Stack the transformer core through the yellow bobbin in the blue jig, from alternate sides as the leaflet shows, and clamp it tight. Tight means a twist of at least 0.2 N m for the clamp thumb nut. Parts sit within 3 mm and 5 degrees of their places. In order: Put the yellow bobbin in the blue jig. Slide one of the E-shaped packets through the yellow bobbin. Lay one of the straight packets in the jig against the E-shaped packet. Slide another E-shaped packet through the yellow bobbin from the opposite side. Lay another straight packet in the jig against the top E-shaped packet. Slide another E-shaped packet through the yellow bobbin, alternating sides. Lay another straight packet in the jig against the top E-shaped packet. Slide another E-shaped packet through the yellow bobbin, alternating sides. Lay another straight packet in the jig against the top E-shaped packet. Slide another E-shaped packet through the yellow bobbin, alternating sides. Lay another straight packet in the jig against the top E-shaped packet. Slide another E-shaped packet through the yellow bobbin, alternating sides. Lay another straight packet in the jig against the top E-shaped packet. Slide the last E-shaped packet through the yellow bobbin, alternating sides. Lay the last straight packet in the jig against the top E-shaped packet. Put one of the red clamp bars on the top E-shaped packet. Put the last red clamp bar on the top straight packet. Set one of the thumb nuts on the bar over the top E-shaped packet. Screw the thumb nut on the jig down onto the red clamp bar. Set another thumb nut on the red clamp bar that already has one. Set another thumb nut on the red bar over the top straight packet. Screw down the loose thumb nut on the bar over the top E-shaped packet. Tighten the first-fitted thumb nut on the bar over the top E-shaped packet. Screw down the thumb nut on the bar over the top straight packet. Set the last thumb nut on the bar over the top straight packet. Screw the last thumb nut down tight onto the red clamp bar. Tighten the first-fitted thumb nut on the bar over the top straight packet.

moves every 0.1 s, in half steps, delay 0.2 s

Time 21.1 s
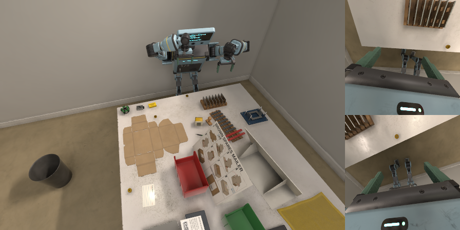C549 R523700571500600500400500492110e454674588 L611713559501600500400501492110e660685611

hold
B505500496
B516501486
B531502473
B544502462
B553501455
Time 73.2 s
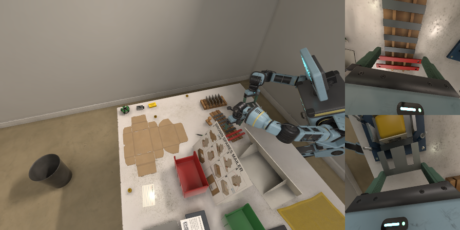C549 R663761505504598481403499475095e711734566 L612764443501600500594499533110e666708389

R500502500
hold
hold
hold
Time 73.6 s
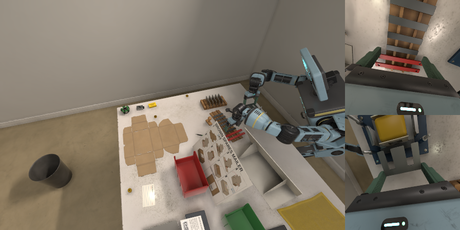C549 R663764503505598480403500476095e712733567 L611765442500600500592500539110e666709389

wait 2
R500506498
R502512496502500502500
R504520494
R504524492502502502500
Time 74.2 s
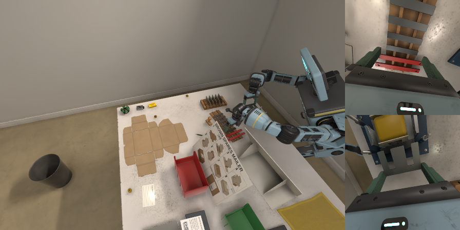C549 R663765503505598480403500476095e712734567 L611765442500600500592500538110e666709389

R505520490502502502500
R503512488502500502500
R503506488
R505502488
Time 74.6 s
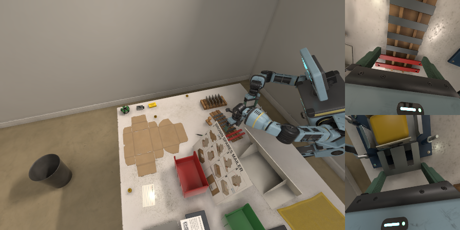C549 R664769501503598482403499476095e712736567 L611765442500600500592500538110e666709389

R502500492
R500500496
R500498498
hold
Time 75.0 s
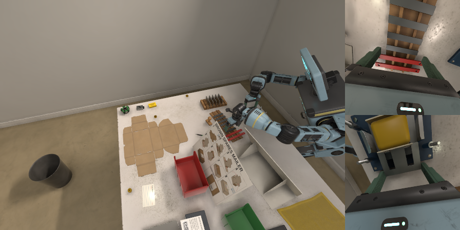C549 R665770499503598483403499476095e711736565 L611765442500600500592500538110e666709389

hold
R502500496
R502500492
R505500484502500500500 L500506500
R505498476 L498512502
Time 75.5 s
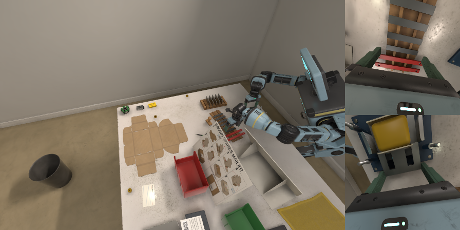C549 R665770499503598482403499476095e711736565 L611765442500600500592500538110e666709389

R508498470 L498520502500498500500
R508500468 L500524502500498500494
R508500470 L500524502
R507500476502500500500 L500520500
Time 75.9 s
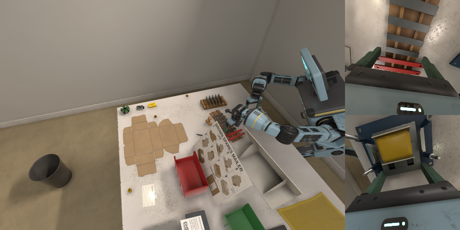C549 R666770493503599483403499476095e709736562 L611768443500600500592500539109e666710389

R505500484 L500514500
R503500490500500500510 L500508500500498500478
R500500496498500500505
hold
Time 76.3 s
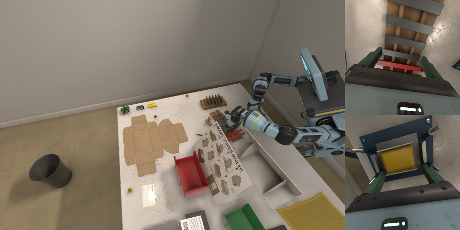C549 R667770489503599485403499476095e707736559 L611772443500600500592500539097e665713389

R502502498500500500500
hold
hold
hold
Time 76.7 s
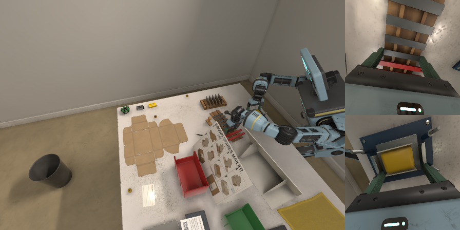C549 R667770488503599484403499476100e707736559 L610772443500600500592500540095e665713389

hold
R502500500 L500500500
R500494502 L500496500
R500486504 L500490500
R500468508 L504472502
R499450510e498456508 L510456507500502500500
R499430512e497434510 L529444516
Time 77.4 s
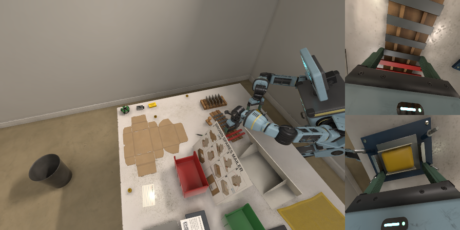C549 R667768489503599484403499476100e707736559 L611771443500600500592500540095e665712389

R495416514500498502500e501424510 L553440527498504498500
R489420517498492506500e505432510 L578442536498506496500
R479432521493486512500e509454515 L598446545498508496500e510458493
R462456528489474523500 L609454550498508498500e510462497
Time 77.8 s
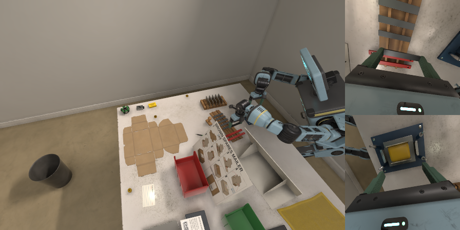C549 R666752492501599484403497475100e707723560 L619759447501600500593500538095e666706388

R446476537484460535509 L613460552500508498500e510464503
R436496545482450545500 L615468554500510500500
R429508548479446553500 L617480554500510502500
R431514548481446559500 L613498552502510500500
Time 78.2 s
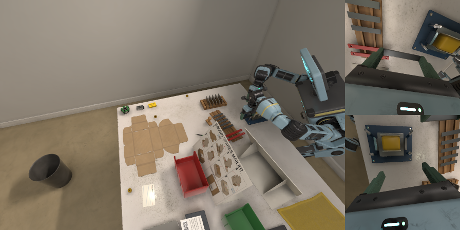C549 R657744498487595473415475454100e710719566 L643749458501600499595500532095e669698387

R433514547485450563500 L602512547502508500500e501490528
R434512545488454567500 L578524534502506498500e501492526
R436512545492460570500 L551528523
R440514545498468574500 L525524513
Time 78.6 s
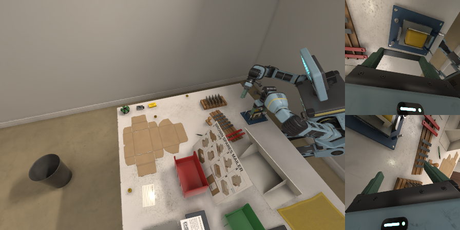C549 R642746509463579451458439433109e719730577 L666749469499600499597502525095e670694392

R444512543504474576500 L508514506500502498500
R450514541510484577500
R454516538516494577500 L500502500
R454518536526506571500
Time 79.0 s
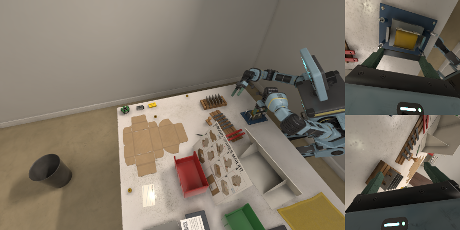C549 R631749517442555440507430429109e728744582 L671754471500600499597500524095e669694395

R454522532535516564500
R457524524539520550500
R461524516540522536500
R461522512539522528500e488556455
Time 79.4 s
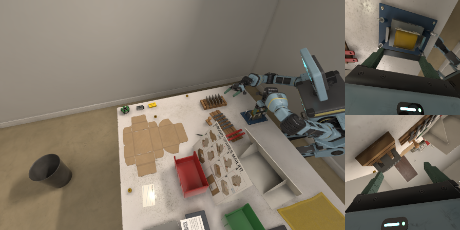C549 R619753526417527452537463415109e734754582 L671754471500600499597500524095e669695395

R464522508535522520500e485556449
R470520504527518511500
R480510501516510505500
R490504499
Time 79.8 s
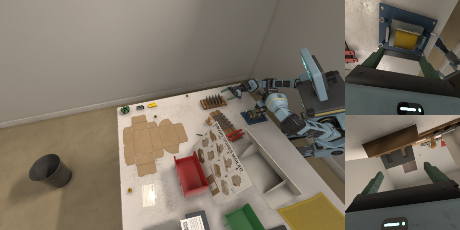C549 R612758528407521470529493405109e732764574 L671754471500600499597500524095e669695395

R496502500500502500500
hold
hold
hold
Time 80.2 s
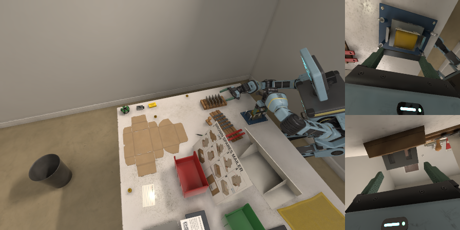C549 R609759528405520476525500403109e730766571 L671754471500600499597500524095e669695395

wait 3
R498504500 L500506498
R492506498500500502500 L502516496
R486510497500500504500 L502530496
R482510497500502504494 L502542498
R482510497 L502550500
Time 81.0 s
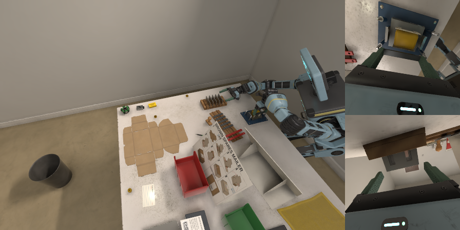C549 R608760528405520475525500403109e730767570 L671756470500600500597500524095e669696394

R484506495500500502500 L500548500
R488502497 L500536502502502502500
R494502498500500500478 L500522502
R498500500 L500510502500500500500e500500504
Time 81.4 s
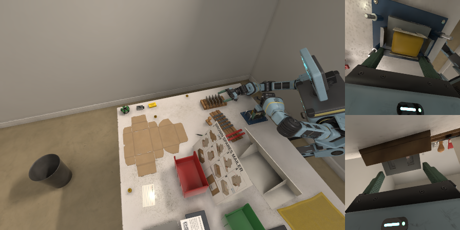C549 R604762527405518476524500403103e728768567 L671767470500600499597500524095e667701395

L500504502500500500510e502494506
L500502502500500500505
hold
hold
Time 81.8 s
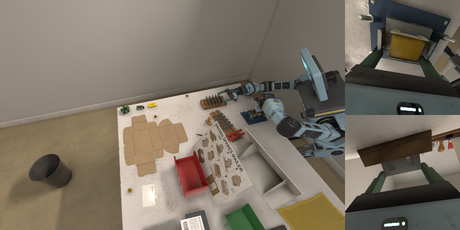C549 R604762527405518476524501403096e727767567 L671769471499600500597500523101e667702395

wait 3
R500496500
R500492500 L500498500
R500478500 L500494500
R500464500 L500484498
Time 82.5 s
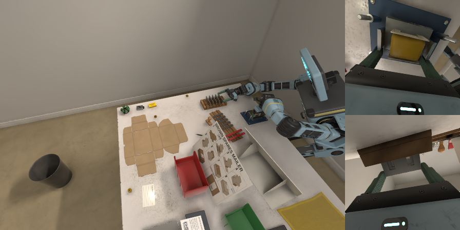C549 R604762527405518476524500403096e727767567 L671769471500600500597500523100e667702395

R502452498 L500466498
R508446494502498500500 L500446498
R517450477508494498500e491470514 L500424496
R526462455514492495500e489468511 L500412492
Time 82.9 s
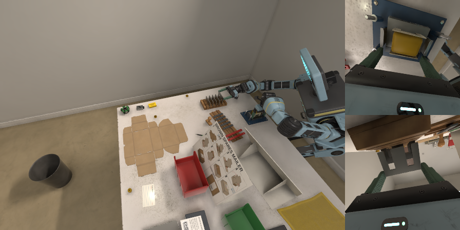C549 R604753527405518476524501403096e726765568 L671763471500600500597500523100e667700395

R536478424523486491500 L501414474
R541494400529480488500 L505424452502500498500
R544504382535474484500 L508438424502502496500e522476421
R545508376537470484500 L509452402502502496500
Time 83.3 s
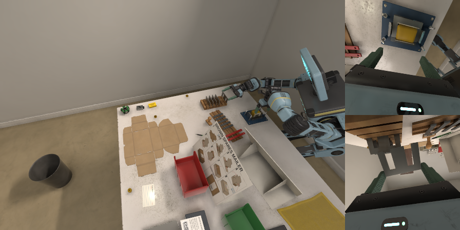C549 R611747515408527471533512406096e723758570 L672745466500600500597500523100e670692391

R545510374535470484500 L512462386504502496500
R545510374535470484500 L514466381
R547510376537468484500 L517468377502500498500
R551510379537466484500e449444435 L519470377502500500500e554536389
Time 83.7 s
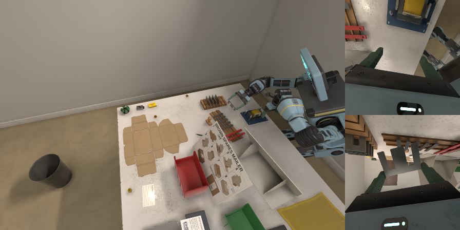C549 R620749488420547463554530422096e714751563 L674735444502600503598497522100e676690370

R558510385539466484500 L523472377
R570510394541464482500 L524472379498498502500
R583510406545460478500 L522474389494496502500
R594510419548456472500 L521478405492498502500
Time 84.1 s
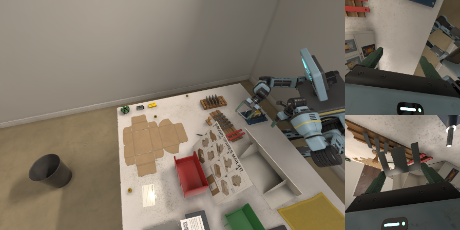C549 R630751465434564461573541445096e703739549 L678729421502600505598497522100e688697345

R601514443550456469500 L516484431
R604516469554458467500 L508492458494498500500
R600514499556464465500 L503496482
R593514525558470465500e499450450 L500498496498500500500
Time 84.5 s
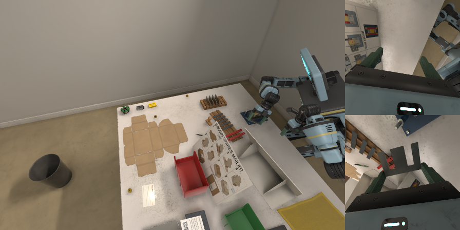C549 R653754447465590475594534492096e697727532 L683724399500600502597499523100e700703332

R574516540552478471500e502444466 Le496506500
R556520545543484476500e505444482
R532526542531492486500e504460492
R514530533518496493500e504476504
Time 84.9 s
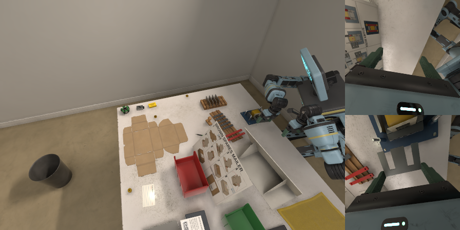C549 R672758452490599509597508521096e697715521 L683724398500600500597500524100e701704332

R505526522e501490510
R499516510 L500500500
R498506504
hold
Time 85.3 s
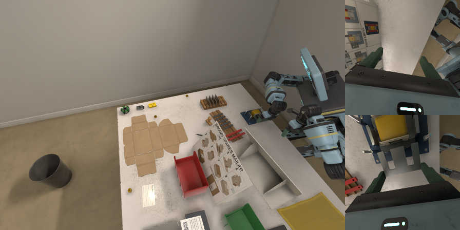C549 R675764458494598520597500525096e697710521 L683724398500600500597500524100e700704332

hold
R500500500
R500500500500500498500
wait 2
R500504502
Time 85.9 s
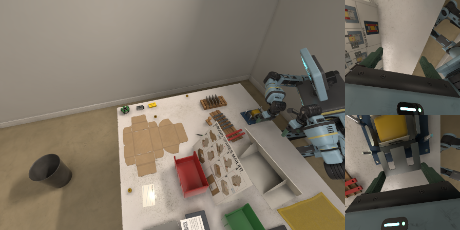C549 R675764459495598520597500524096e697710522 L683724398500600500597500524100e700704332

R498510504
R498514506498502498500
R498516508496502498500
R497514510
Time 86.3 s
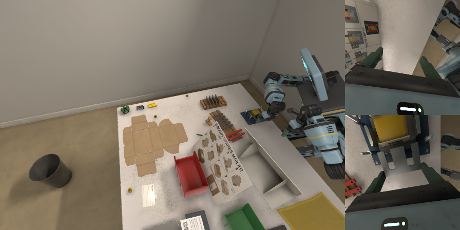C549 R675765459495598520597500524096e697711522 L683724398500600500597500524100e700704332

R497508512
R497504512
R497500510
R498498506
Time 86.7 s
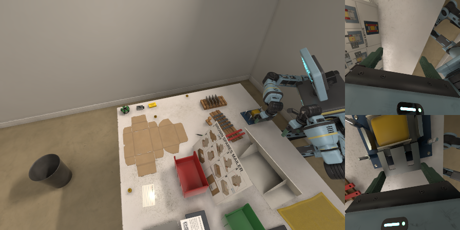C549 R674768461496598518597499524096e697713525 L683724398500600500597500524100e700704332

R500498504
hold
hold
hold
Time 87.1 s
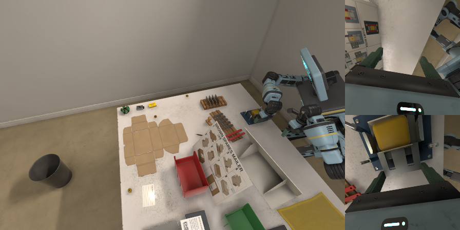C549 R673768463497598518597499524096e697713526 L683724398500600500597500524100e700704332

R498498502 L490504507502500500510
R498498508498500498500 L477508519
R495500516 L458516536506498498500
R495500524 L439524553508498496500
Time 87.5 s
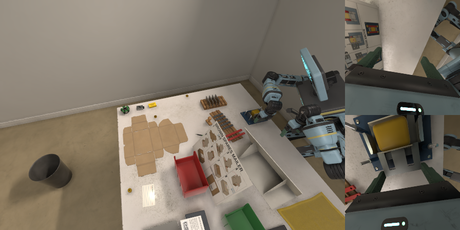C549 R673768463496598518597499524096e697713526 L682724398500600501597500524107e700704332

R492500530 L422532564508498494500
R490500534498500500500 L412538569506498496500e445496555
R492500532 L408542571504498496500
R495498526 L408542569500498498500
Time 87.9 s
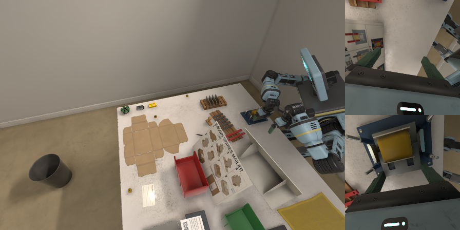C549 R672768468497598517597498524096e698713531 L670729409503600506597495525110e691704339

R495500514 L408544567498496498500
R498500508500500500510 L408546565498496498500e450506579
R500500504500500500505 L409550563498494500500e456508580
L407552561496494504500e459512584
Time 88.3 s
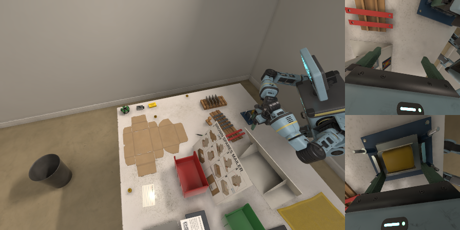C549 R671769473498599516597498524096e698714536 L647739426507600506596491527110e679705355

L405556559494494504500e463518590
L405558559494492506500e467516600
L409558555496490508500
R498500500 L413556551496492508500
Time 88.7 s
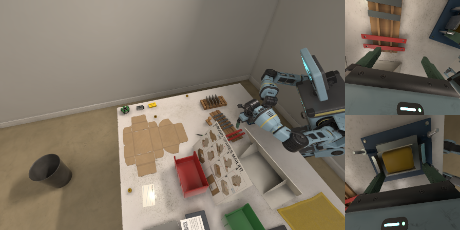C549 R671768473498599516597498524100e698714537 L627751439507600503595493532110e669708374

R498494498 L430550540498494508500
R500486496 L450540529498494508500
R500464492 L471524516
R501444488 L488512507500498504500
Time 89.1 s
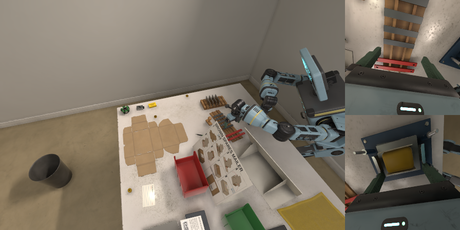C549 R671768473498599516597498524100e698713537 L610762449502600500593498537110e665713395

R503424486e507442484 L496506502e500502500
R501416488498500500500e513428489 Le500496498
R486424497486504501500e514450509
R468444506474510503509
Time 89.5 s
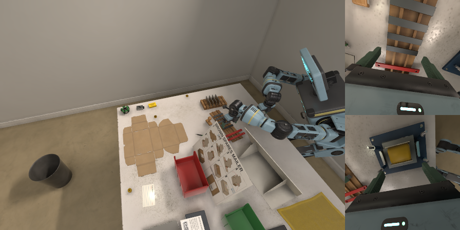C549 R671754471497599516597499524101e699706534 L607765451500600500592500539110e665715400

R445472521458516504500
R428494532444522507500
R418502542433526510500
R416502544431528512500
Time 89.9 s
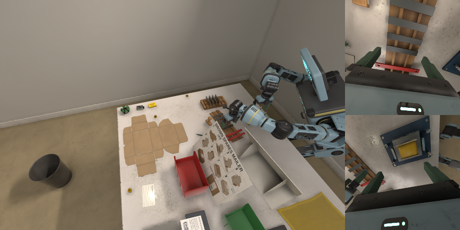C549 R662744473495600492599506514110e702701541 L607765451500600500592500539110e665714400

R415500548431530514500
R419500550431532514500
R425500558433536516500
R428504566437540519500
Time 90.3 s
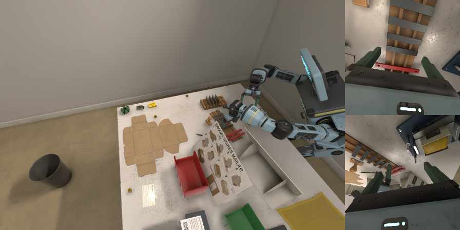C549 R644745483479582446598516486110e708718562 L607765451500600500592500539110e665714400

R430510574441546521500e559578555
R434518581449550521500
R438524583459554520500
R438528583467556518500
